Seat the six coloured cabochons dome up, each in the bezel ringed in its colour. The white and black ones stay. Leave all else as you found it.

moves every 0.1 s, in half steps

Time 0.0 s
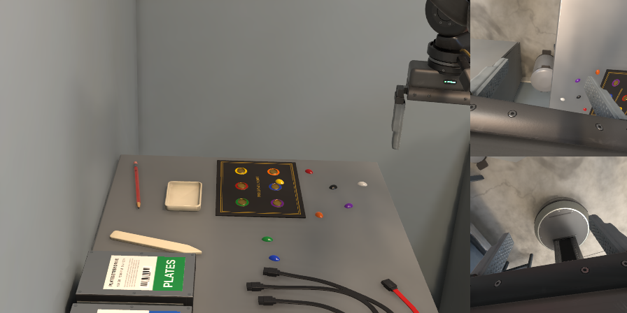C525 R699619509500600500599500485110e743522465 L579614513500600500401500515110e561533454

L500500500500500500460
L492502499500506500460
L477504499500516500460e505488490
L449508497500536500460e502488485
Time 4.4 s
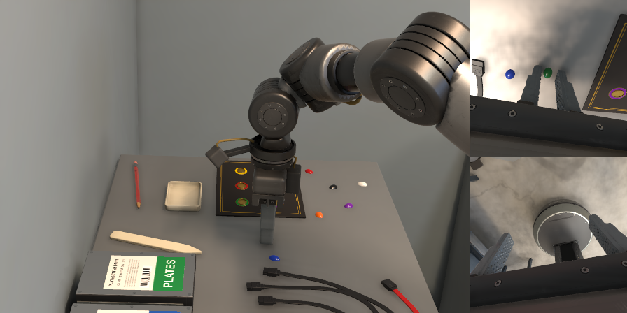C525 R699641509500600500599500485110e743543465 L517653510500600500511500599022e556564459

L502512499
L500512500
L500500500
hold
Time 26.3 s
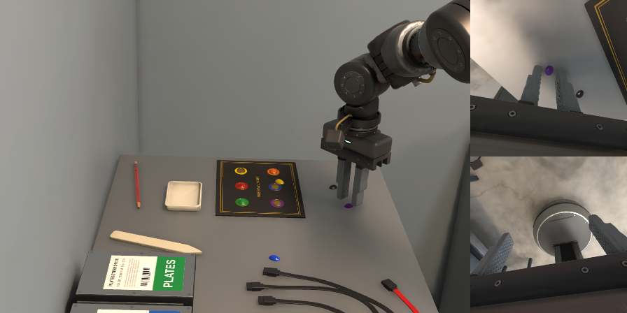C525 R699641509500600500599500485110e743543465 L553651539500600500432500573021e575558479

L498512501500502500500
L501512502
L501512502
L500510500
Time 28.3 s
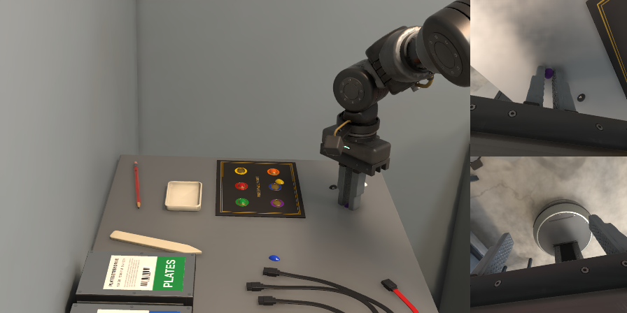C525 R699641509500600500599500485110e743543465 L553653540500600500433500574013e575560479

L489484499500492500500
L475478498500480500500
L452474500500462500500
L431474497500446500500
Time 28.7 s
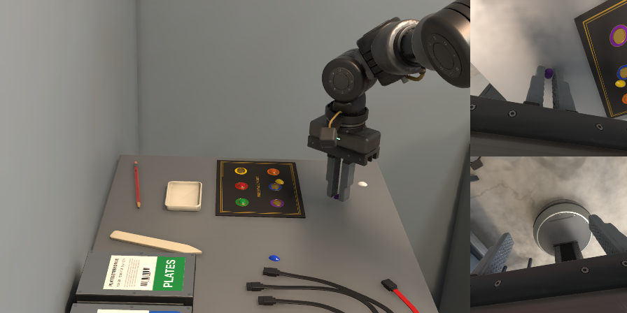C525 R699640509500600500599500485110e743543465 L546649539500600500420500560013e574560479

L421482498500440500500
L418492497500438500500
L418504497500436500500
L424512498498440501500
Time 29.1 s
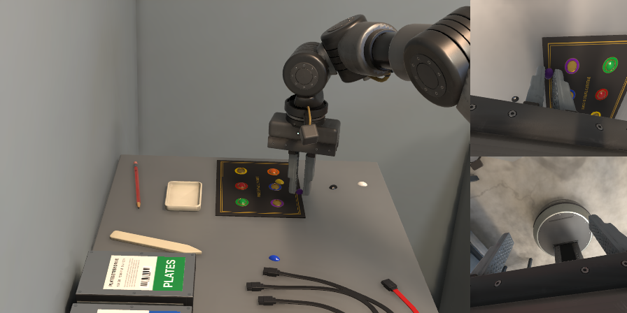C525 R699641509500600500599500485110e743543465 L530647539501600500402501520013e571567482

L441520499498454501500
L459520499501468502500
L480512499501484502500
hold
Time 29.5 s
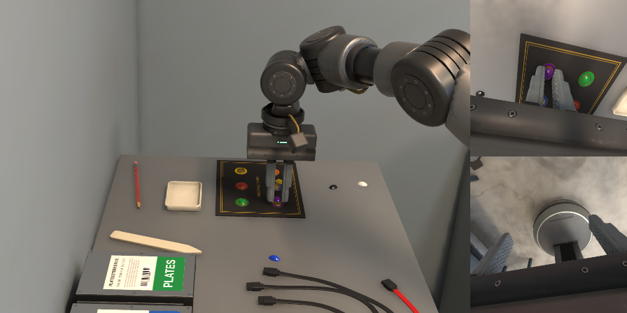C525 R699641509500600500599500485110e743543465 L522651539500600500400500500013e568576485

L500500500
hold
L500500500
L500502500
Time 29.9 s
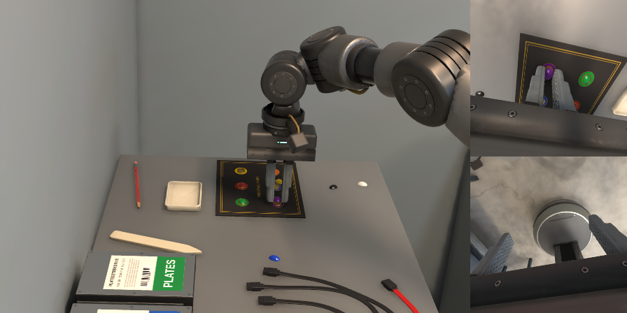C525 R699641509500600500599500485110e743543465 L522651539500600500400500500013e568576486

L501506502
L501508502
L501506502
hold
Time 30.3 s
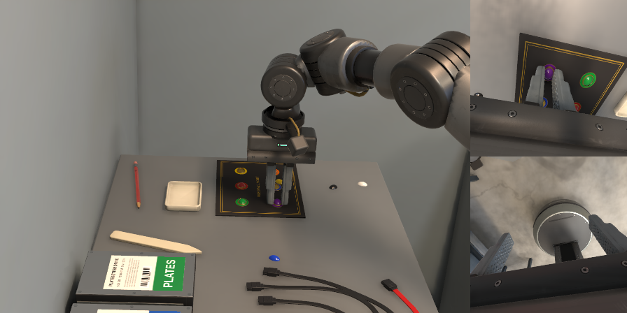C525 R699641509500600500599500485110e743543465 L523652539500600500400500500013e568576486

L500500500
hold
hold
L500500500500500500508
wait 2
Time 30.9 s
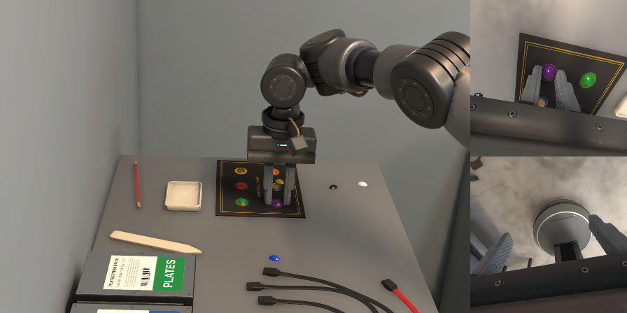C525 R699641509500600500599500485110e743543465 L523652539500600500400500501021e568577486

hold
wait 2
L500494500
L502488499
L501486492500510500500
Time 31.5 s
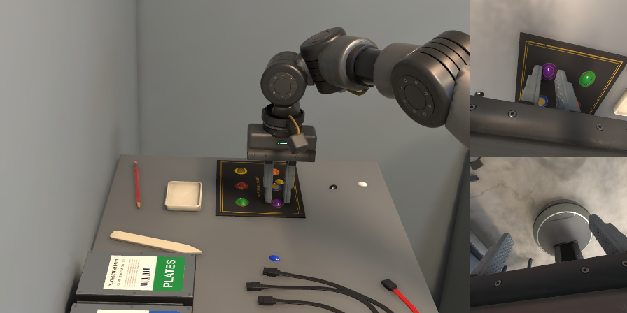C525 R699641509500600500599500485110e743543465 L523651539500600500400500501021e568576486

L501486483500522500500
L498486467500544500500
L497486454500562500500
L498488446500572500500
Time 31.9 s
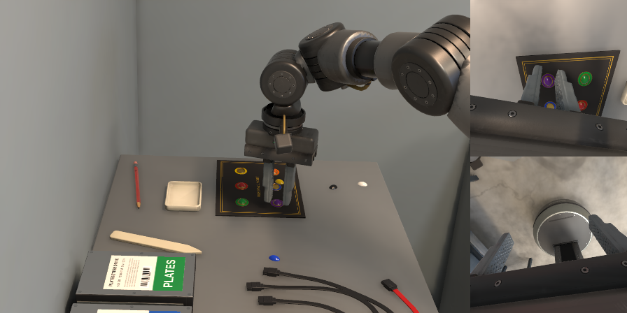C525 R699641509500600500599500485110e743543465 L522648532500600500406500534021e567570480

L499490445500574500500
L499492445500574500500
L499494448500574500500
L498496446500574500500
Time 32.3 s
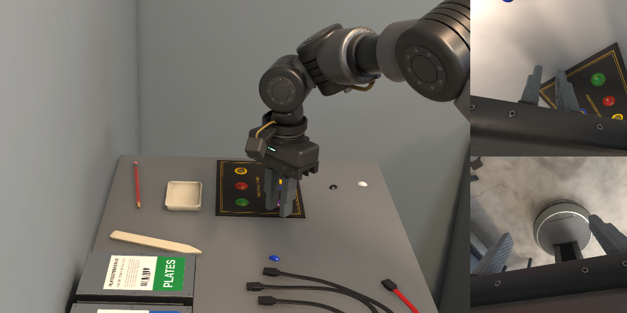C525 R699641509500600500599500485110e743543465 L522647521500600501436499577021e565561469

L498498446498574501500
L498500446498574501500
L499502448500574500500e510468472
L499504448499574498500e510472475
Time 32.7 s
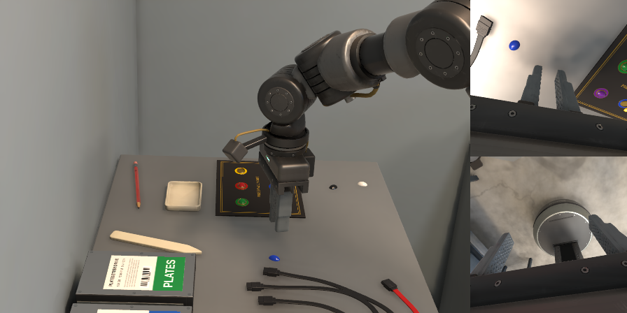C525 R699641509500600500599500485110e743543465 L521648510500600500483500599021e565554462

L498504446500574500500e509476476
L498508446500574500500
L498510449500572500500
L500510460500556500500
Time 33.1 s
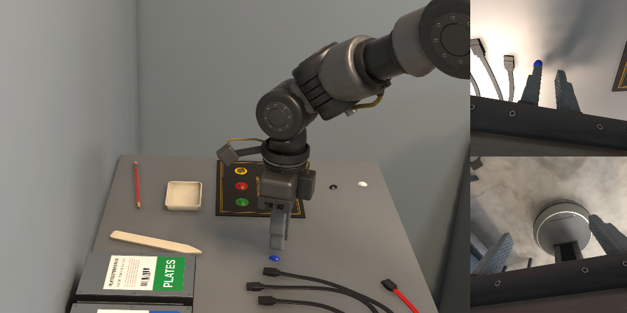C525 R699640509500600500599500485110e743543465 L521649500500600500533500594021e567550457

L500510473500538500500
L499506487500518500500
hold
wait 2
L499502498500502500500
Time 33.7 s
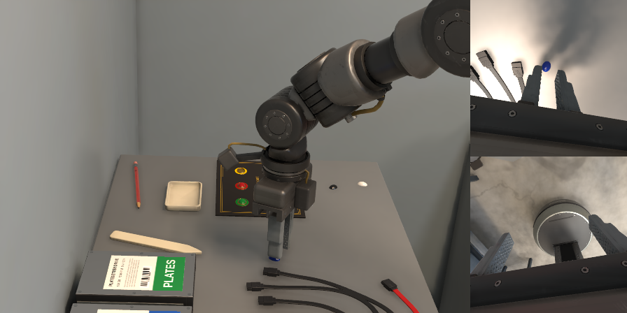C525 R699641509500600500599500485110e743543465 L521651497500600500544500590021e567549456

L497506497500504500500
L495510497500506500500
L495510497498506501500
L495510497
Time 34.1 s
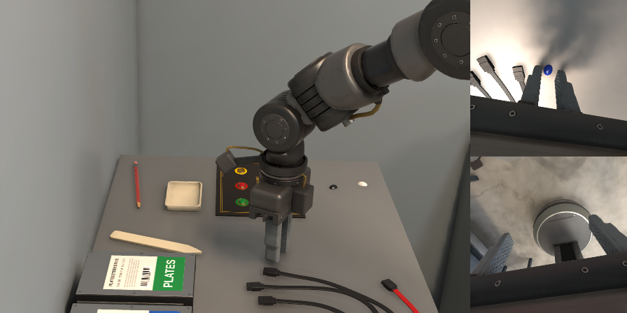C525 R699641509500600500599500485110e743543465 L520652497500600500548500588021e567550457

L499510498
L502510499
hold
L500500500
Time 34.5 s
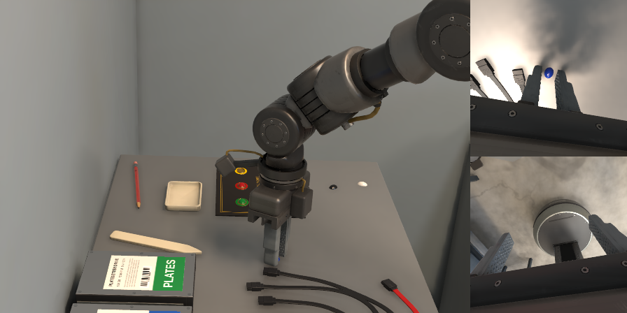C525 R699640509500600500599500485110e743543465 L520653496499600500548500588021e566551457

hold
hold
L502500499
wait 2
L502500499500500500491
hold
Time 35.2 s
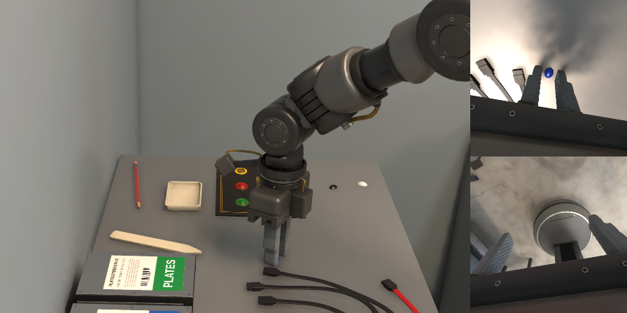C525 R699641509500600500599500485110e743543465 L520653496500600500548500588020e566551457

hold
hold
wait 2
L500496500502500499500
L500490503502502499500
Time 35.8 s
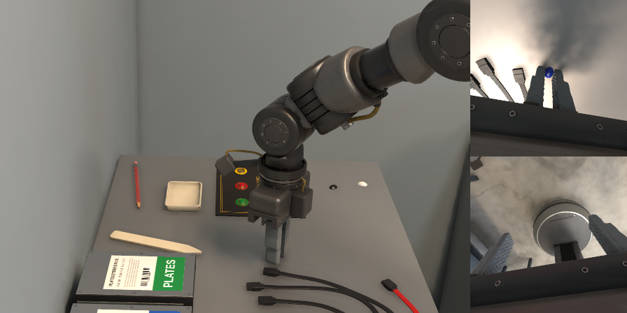C525 R699641509500600500599500485110e743543465 L520653496500600500548500588013e566550457

L502484517502510499500
L503480537500520500500
L504478571500538500500
L505476600500554500500
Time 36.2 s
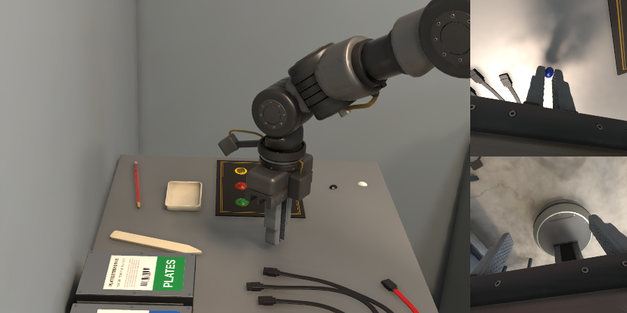C525 R699640509500600500599500485110e743543465 L520649506501600500564499577013e568551461

L505480615500562500500
L508486618501564502500
L508494618501564502500
L508500618503564500500
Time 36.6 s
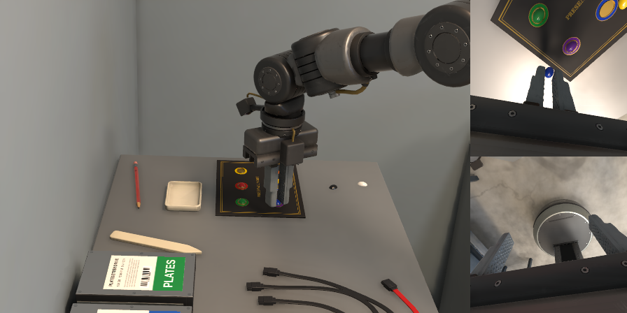C525 R699640509500600500599500485110e743543465 L522646530500600500591500541013e572560477

L505508618502564499500
L505516615502562499500
L504520590501548502500
L502520560503532500500
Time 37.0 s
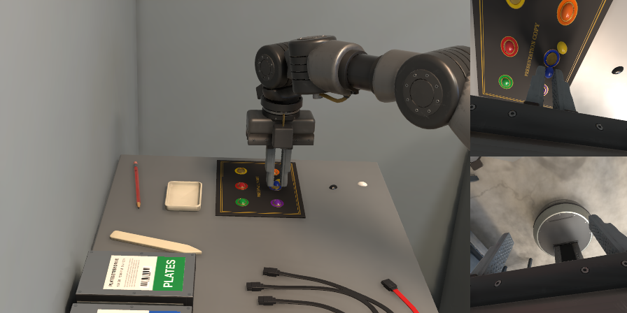C525 R699641509500600500599500485110e743543465 L523650551500600499600500504013e571580491

L501510528503516500500
hold
hold
hold
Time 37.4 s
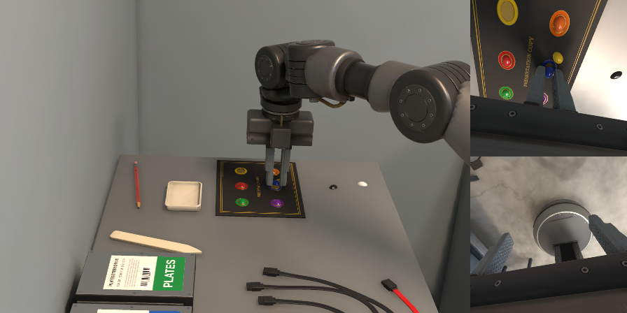C525 R699640509500600500599500485110e743543465 L523651553500600500600500499013e570586492

hold
hold
L498504501
L498508501
L498508501
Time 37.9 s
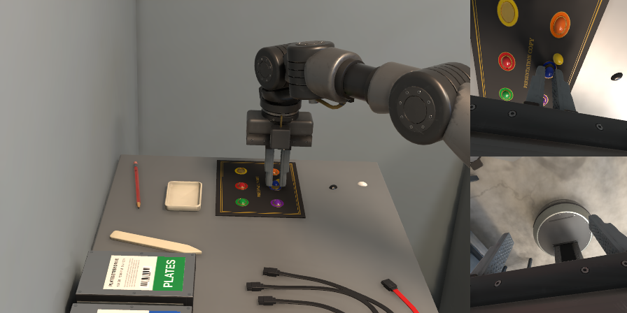C525 R699641509500600500599500485110e743543465 L522651553500600500600500500013e570587493

L500506500
hold
hold
hold
L501500502500500500509
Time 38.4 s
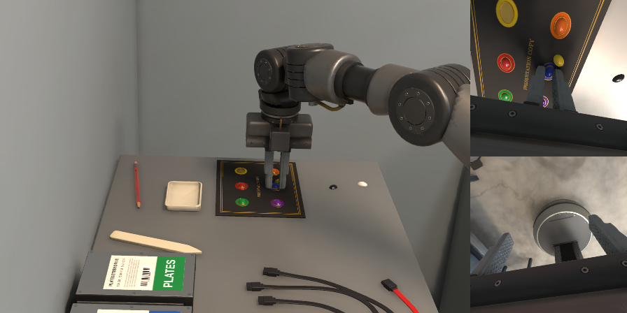C525 R699641509500600500599500485110e743543465 L522652553500600500600500500013e570588493

hold
hold
hold
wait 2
L500494500
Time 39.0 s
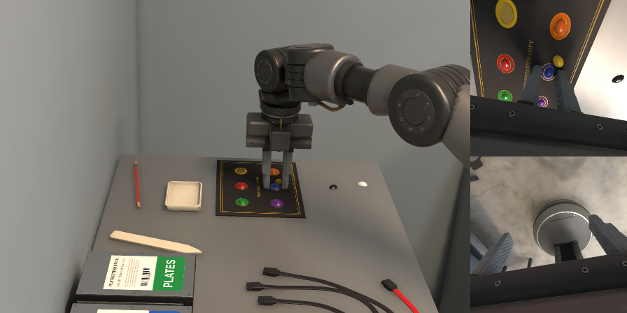C525 R699641509500600500599500485110e743543465 L523652554500600500600500500022e570588493

L500488500
L501488502503496500500
L503490503508492501500
L504492507520484501500
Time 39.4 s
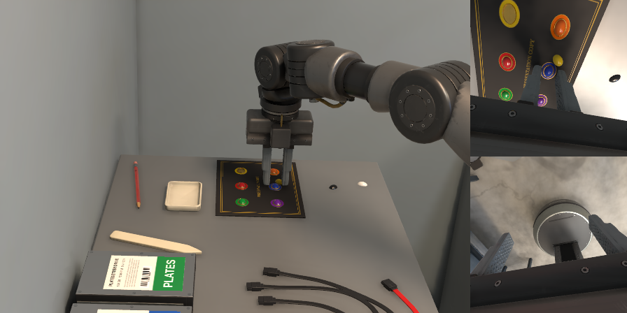C525 R699641509500600500599500485110e743543465 L523651554500600502600500501022e570585492

L502490511527478503500
L503490513530474503500
L502492511530474503500
L503494513529474506500
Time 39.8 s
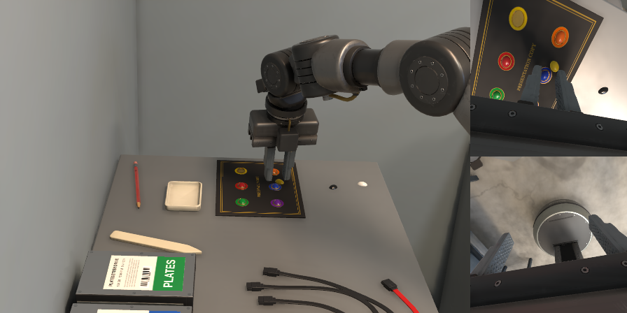C525 R699641509500600500599500485110e743543465 L523649557496597522598500519022e571572486

L502494511528474508500
L502494511529476509500
L502496511529476509500
L502498511529474512500
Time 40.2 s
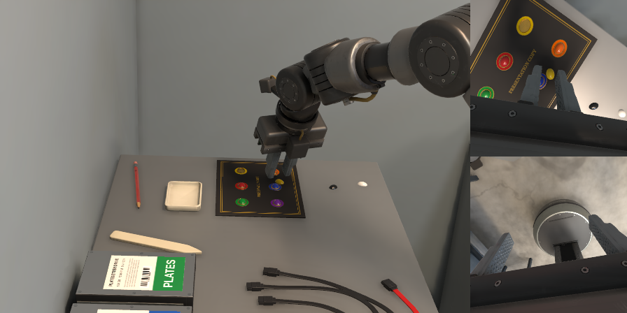C525 R699641509500600500599500485110e743543465 L523648559487592538594500534022e571564480

L502500511526474512500e500478482
L502500509521480511500e495488483
L501500504514488507500e492496488
L500502500507494505500
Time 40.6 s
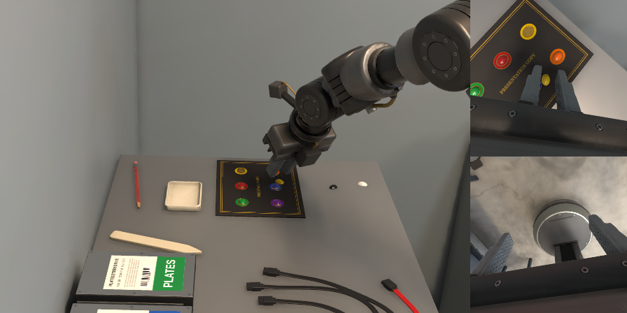C525 R699641509500600500599500485110e743543465 L524648561473583549588500548022e571561477

L500500500
hold
hold
L500502500499502498500
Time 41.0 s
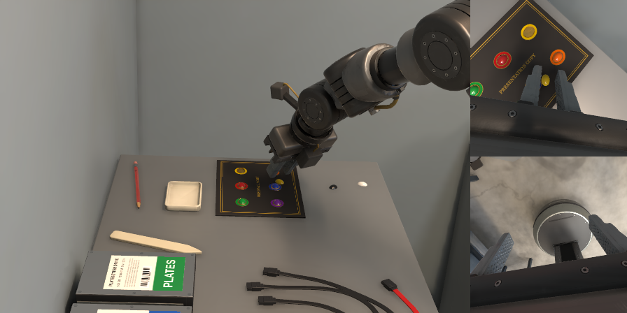C525 R699641509500600500599500485110e743543465 L524648561471582550587500550022e571560477

L500508500499504498500e489508496
L498512501500506500500e483512493
L498512501e485512495
L500510500e489510496
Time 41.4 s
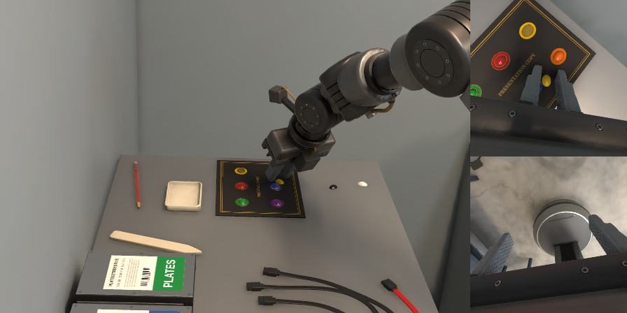C525 R699641509500600500599500485110e743543465 L523650561473582551588500547022e569562476

L502510499e490508498
hold
L500500500
L500500500
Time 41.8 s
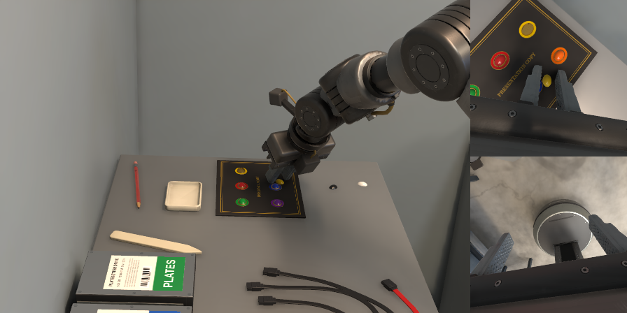C525 R699640509500600500599500485110e743543465 L524651561473582551588500547022e568563475

hold
hold
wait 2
L501500502500500500491
hold
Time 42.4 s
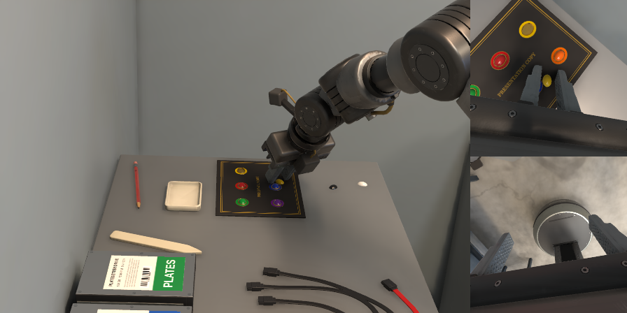C525 R699641509500600500599500485110e743543465 L524651561473582551588500547016e568563475

hold
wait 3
L500496500
L500490500500502500500
L493482504498510501500
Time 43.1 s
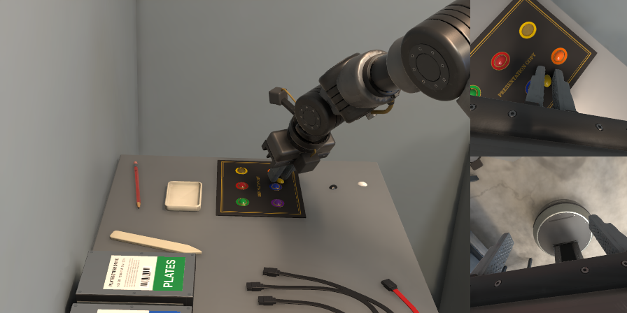C525 R699641509500600500599500485110e743543465 L524651561473582551588500547013e568563475

L484476512498522504500
L466476525498542504500
L452480534498560507500
L447494536499566508500
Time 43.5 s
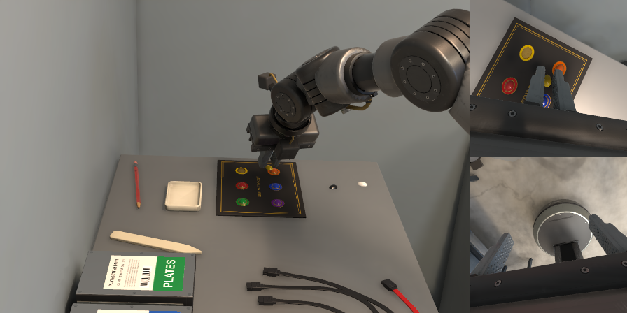C525 R699640509500600500599500485110e743543465 L518646565485582555598504521013e564569475

L451506535499566508500
L459514526501554507500
L468518518502540506500
L481514509503522503500
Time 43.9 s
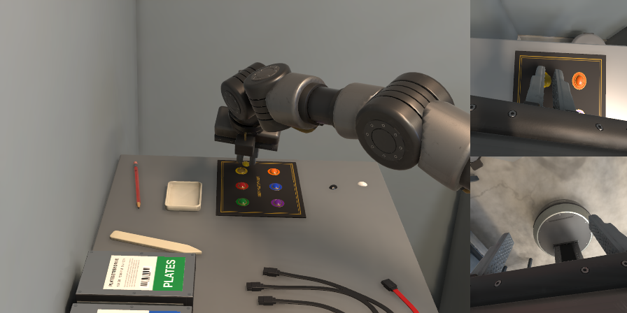C525 R699641509500600500599500485110e743543465 L510648571502582557599508485013e557592481

L490508501
hold
hold
hold
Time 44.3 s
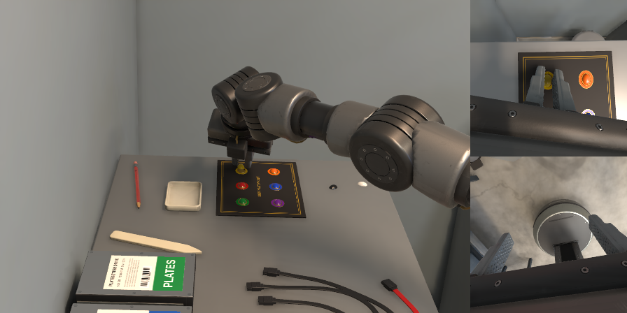C525 R699640509500600500599500485110e743543465 L508649571505582557597509479013e556597482

hold
L500500500
L501498502
L503498503
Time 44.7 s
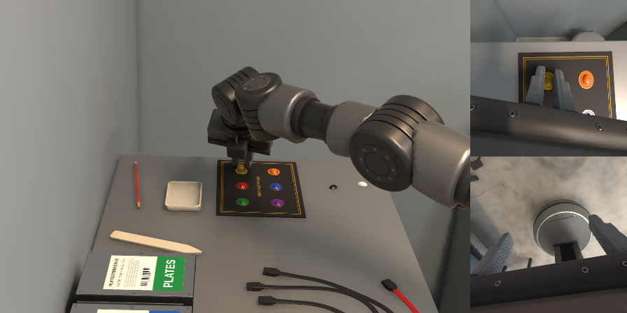C525 R699641509500600500599500485110e743543465 L508649571505582558597509479013e556598482

hold
hold
hold
L503502497
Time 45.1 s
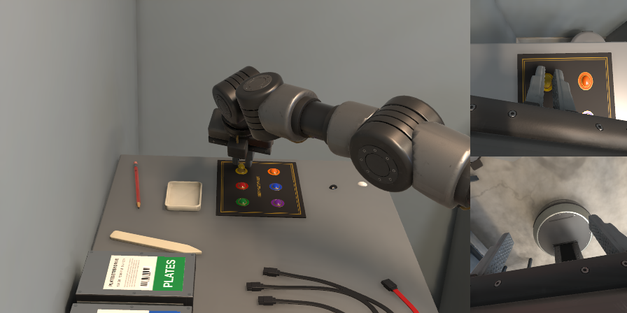C525 R699641509500600500599500485110e743543465 L508649572505582558597509479013e556598482

L502506496501500502500
L502506496
L502504499
hold
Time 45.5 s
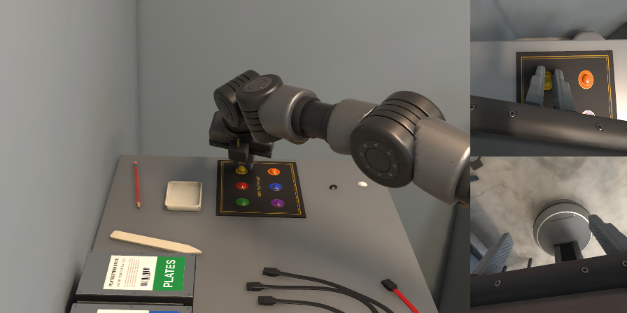C525 R699640509500600500599500485110e743543465 L508650571504581558597510479013e556596481

hold
hold
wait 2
L500498497
L499498496
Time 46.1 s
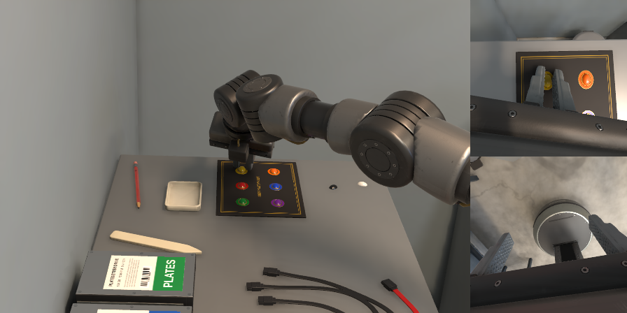C525 R699641509500600500599500485110e743543465 L508650571504581558597510479013e556596481

hold
hold
hold
L501500502
L500500503
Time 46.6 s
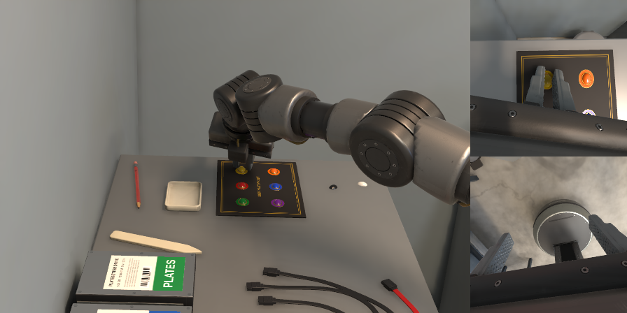C525 R699641509500600500599500485110e743543465 L508650571504581558597510479013e556595481

hold
hold
hold
L500498500500500500508
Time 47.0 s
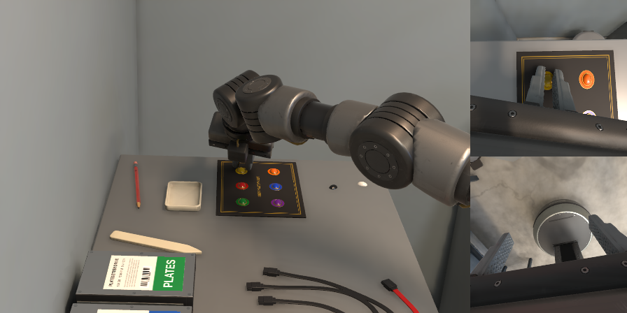C525 R699641509500600500599500485110e743543465 L508651571504581558597510479013e556596481

hold
hold
L502500499
hold
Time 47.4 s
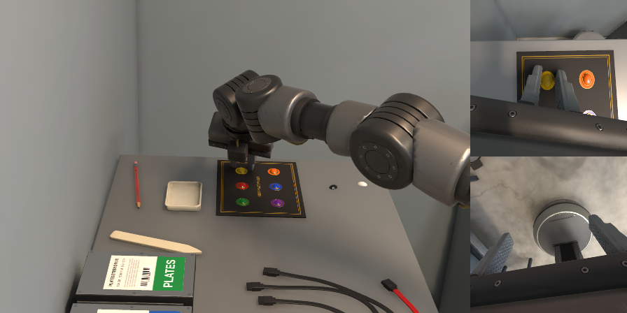C525 R699641509500600500599500485110e743543465 L508651571504582558597510479021e556597481

hold
hold
L500490500
L500478500500500500540
L503466497500500500540
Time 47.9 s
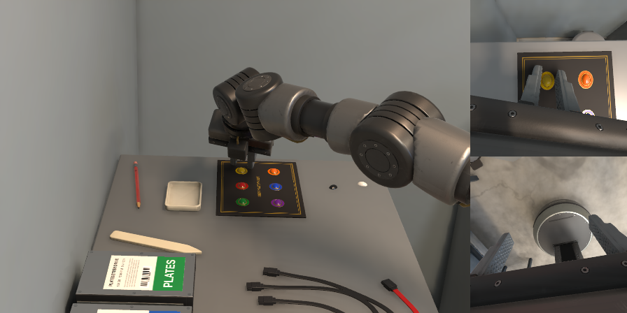C525 R699641509500600500599500485110e743543465 L508649571504581558597510479021e556596481

L506456495500500500540
L512432492500500500540
L516410488500500500540
L518406487500500500540
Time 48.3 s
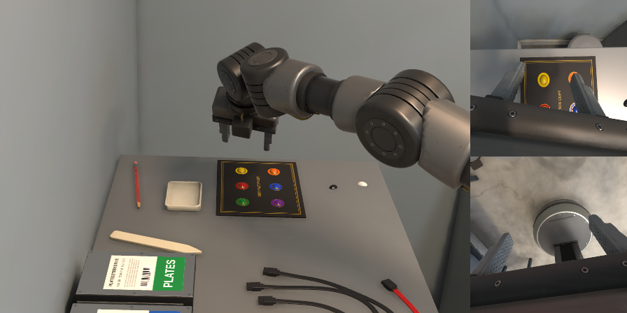C525 R699641509500600500599500485110e743543465 L510636570504581558597510479074e557586479

L517420486500500500536
L515450490
L509476495
L503492497
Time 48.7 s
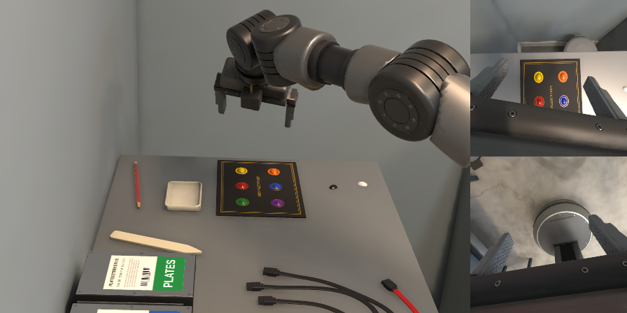C525 R699641509500600500599500485110e743543465 L513624568504581558597510479110e559576476

L502498499
hold
hold
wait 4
L501500502
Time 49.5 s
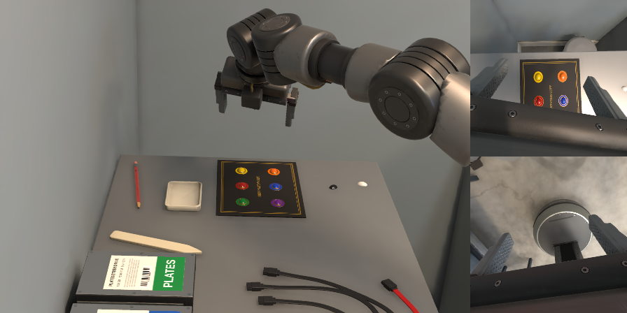C525 R699641509500600500599500485110e743543465 L513624568504581558597510479110e559576476

hold
hold
hold
hold
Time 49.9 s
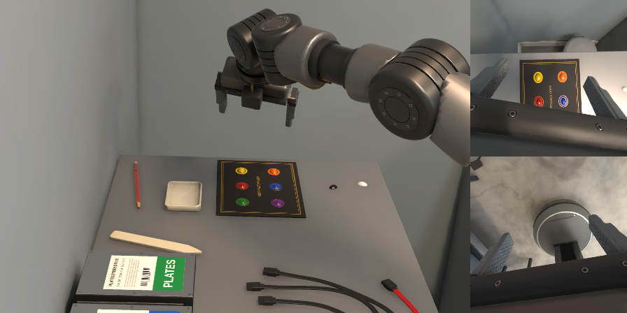C525 R699641509500600500599500485110e743543465 L513624568504581558597510479110e559576476

hold
hold
hold
hold
